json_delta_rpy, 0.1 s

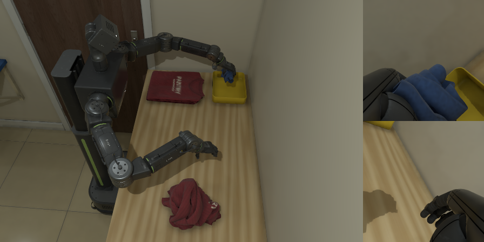R 555 -247 162, 0 0 -100, 86 50 0, 61, tips 13 2 104, 18 76 105, 4 76 105, -11 77 102, -23 78 91. L 691 343 137, 9 0 -100, -100 0 -9, 16, tips 12 -20 105, 18 -49 105, 4 -48 105, -11 -44 103, -24 -45 92. Base. Camera 497 -994 1265, -5 65 -76, 100 8 1

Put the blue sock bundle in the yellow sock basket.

{"left": {"position": {"x": 0.9, "y": 2.1, "z": -3.9}, "grip": 0.02}}
